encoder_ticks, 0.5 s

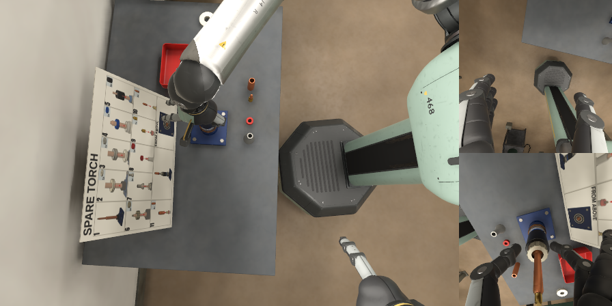R joints 108 16 -115 75 -76 22 168, 614 -116 175, -1 0 -100, 94 -33 -1, 48, tips 0 -33 145, 23 102 129, 0 32 147, -23 102 129. L joints 161 57 -125 138 -83 43 -107, 339 277 345, 0 0 -100, 0 -100 0, 126, tips 0 76 145, 23 -74 147, 0 -74 147, -23 -74 147. Torso joints 687. Base. Camera 556 78 880, -1 -14 -99, -100 9 0
3280,2228,740,2905,1187,2303,3956,48,0,-33,145,23,102,129,0,32,147,-23,102,129,3879,2691,626,3621,1099,2542,825,126,0,76,145,23,-74,147,0,-74,147,-23,-74,147,687,0,0,2048

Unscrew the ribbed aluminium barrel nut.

3271,2267,740,2940,1196,2274,3967,20,0,-23,144,23,102,129,0,21,146,-23,102,129,3878,2691,626,3621,1100,2542,825,126,0,76,145,23,-74,147,0,-74,147,-23,-74,147,687,0,0,2048
